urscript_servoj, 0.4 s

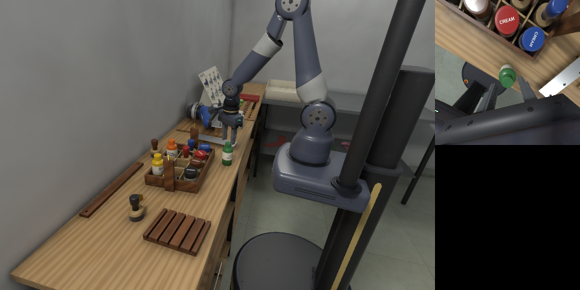R joints 3 29 114 0 37 -59, 386 -17 122, 0 0 -100, 83 -55 0, 46. Torso joints 544. Base. Camera 121 884 564, 29 -84 -45, -93 -35 5
servoj([0.0513, 0.5027, 1.9959, -0.0043, 0.6457, -1.0335])
rq_move(149)
set_torso([0.544])
set_base([0.000, 0.000, 0.0000])

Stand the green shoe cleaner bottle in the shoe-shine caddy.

servoj([0.0518, 0.5711, 2.0014, 0.0016, 0.5761, -1.0456])
